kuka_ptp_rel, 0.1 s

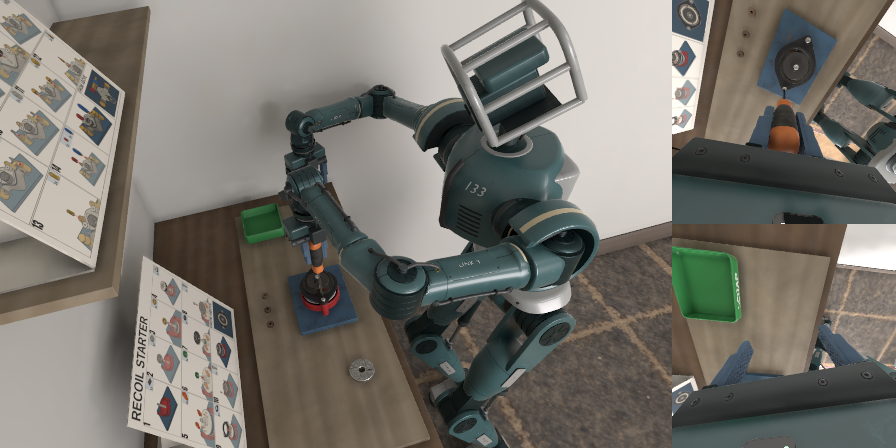R joints 53 74 -44 108 -97 102 -80, 403 -398 161, 1 -1 -100, -94 -33 0, 92. L joints 99 9 -85 83 97 -96 -2, 455 -31 240, 2 -2 -100, -98 -22 -1, 29. Torso joints 403. Base. Camera 523 754 1030, -12 -74 -67, -97 24 -10

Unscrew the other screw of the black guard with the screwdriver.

L: PTP_REL {A1 0.40, A2 -0.03, A3 -0.81, A4 -0.25, A5 0.67, A6 0.62, A7 -6.24}
L: GRIP(0.5)
